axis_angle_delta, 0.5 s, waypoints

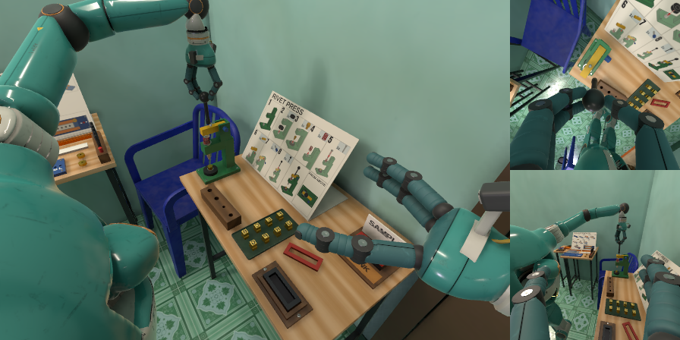R 400 -148 452, -22 97 -7, 97 23 3, 126, tips 0 -75 146, 12 74 147, -12 74 147. L 468 453 343, -1 -1 -100, 57 -82 0, 24, tips 0 20 144, 12 -20 146, -12 -21 146. Base. Camera 191 -274 670, 41 65 -63, 85 -53 0

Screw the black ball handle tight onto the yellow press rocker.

right position: 0.0 0.0 0.1; rotation: 0.15 -0.99 0.00 0.1
left position: 1.9 2.9 0.1; rotation: 0.08 -0.04 1.00 7.1; gripper: 0.9; thumb: 0.0 -1.9 -0.8; index: 0.0 1.5 -0.5; middle: 0.0 1.5 -0.5
